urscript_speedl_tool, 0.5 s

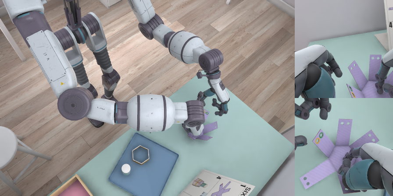R 233 1075 438, -39 83 40, 72 55 -43, 0, tips 45 96 117, 41 138 149, 7 50 80. L 365 1041 501, -22 93 -30, -81 0 59, 35, tips 23 -20 140, 23 -96 141, 9 -54 93. Base. Camera 1932, 5 88 47, 100 -6 0

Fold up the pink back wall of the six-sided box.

speedl(in_tool([0.000, 0.000, 0.000, 0.00, 0.00, 0.00]), a=5) # right
rq_move(255) # right
set_thumb([0.000, 0.000, 0.000]) # right
set_index([-0.002, -0.004, 0.001]) # right
set_middle([0.000, 0.000, 0.000]) # right
speedl(in_tool([0.016, 0.012, 0.066, 0.03, 0.00, -0.15]), a=5) # left
rq_move(181) # left
set_thumb([0.000, 0.000, 0.000]) # left
set_index([0.000, 0.000, 0.000]) # left
set_middle([0.000, 0.000, 0.000]) # left
set_base([0.000, 0.000, 0.000])
